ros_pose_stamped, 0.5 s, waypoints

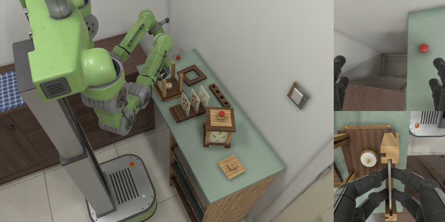R 414 193 134, -3 14 -99, -100 -2 2, 0, tips 18 -6 146, 18 7 146, -18 7 146, -18 -6 146. L 546 467 162, 48 31 -82, 5 -95 -32, 126, tips 18 74 147, 18 -74 147, -18 -74 147, -18 74 147. Base. Camera 45 -779 1188, 23 56 -80, 92 -39 -1
right_pose: {position: {x: 0.4137, y: 0.1928, z: 0.1336}, orientation: {x: -0.712, y: 0.699, z: 0.058, w: 0.041}}
right_gripper: {position: 0.0000}
right_thumb: {thumb_x: 0.0184, thumb_y: -0.0059, thumb_z: 0.1458}
right_index: {index_x: 0.0184, index_y: 0.0072, index_z: 0.1464}
right_middle: {middle_x: -0.0184, middle_y: 0.0073, middle_z: 0.1460}
right_ring: {ring_x: -0.0184, ring_y: -0.0059, ring_z: 0.1463}
left_pose: {position: {x: 0.5458, y: 0.4670, z: 0.1624}, orientation: {x: -0.954, y: 0.017, z: -0.249, w: 0.165}}
left_gripper: {position: 0.1261}
left_thumb: {thumb_x: 0.0184, thumb_y: 0.0740, thumb_z: 0.1466}
left_index: {index_x: 0.0184, index_y: -0.0741, index_z: 0.1465}
left_middle: {middle_x: -0.0184, middle_y: -0.0741, middle_z: 0.1465}
left_ring: {ring_x: -0.0184, ring_y: 0.0741, ring_z: 0.1465}
base: {forward: 0.0000, left: 0.0000, turn_left: 0.000}

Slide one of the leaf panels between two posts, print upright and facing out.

right_pose: {position: {x: 0.4137, y: 0.1924, z: 0.1322}, orientation: {x: -0.712, y: 0.699, z: 0.058, w: 0.041}}
right_gripper: {position: 0.0122}
right_thumb: {thumb_x: 0.0184, thumb_y: -0.0163, thumb_z: 0.1457}
right_index: {index_x: 0.0184, index_y: 0.0173, index_z: 0.1460}
right_middle: {middle_x: -0.0184, middle_y: 0.0174, middle_z: 0.1456}
right_ring: {ring_x: -0.0184, ring_y: -0.0168, ring_z: 0.1459}
left_pose: {position: {x: 0.5458, y: 0.4670, z: 0.1624}, orientation: {x: -0.954, y: 0.017, z: -0.248, w: 0.164}}
base: {forward: 0.0001, left: 0.0001, turn_left: 0.000}
